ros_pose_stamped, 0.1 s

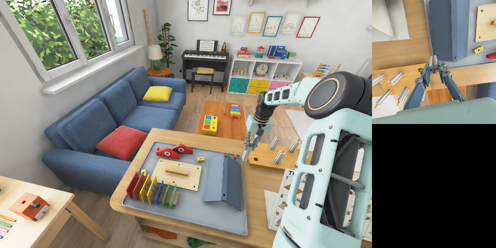R 601 -57 219, -2 1 -100, -12 99 1, 23. Base. Camera 3 154 810, 75 17 -63, 22 -97 0
pose: {position: {x: 0.6013, y: -0.0570, z: 0.2190}, orientation: {x: 0.062, y: -0.998, z: -0.004, w: 0.008}}
gripper: {position: 0.0229}
base: {forward: 0.0000, left: 0.0000, turn_left: 0.000}

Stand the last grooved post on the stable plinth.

pose: {position: {x: 0.6376, y: -0.0977, z: 0.2170}, orientation: {x: 0.036, y: -0.999, z: 0.000, w: 0.002}}
gripper: {position: 0.0142}
base: {forward: 0.0000, left: -0.0001, turn_left: 0.000}
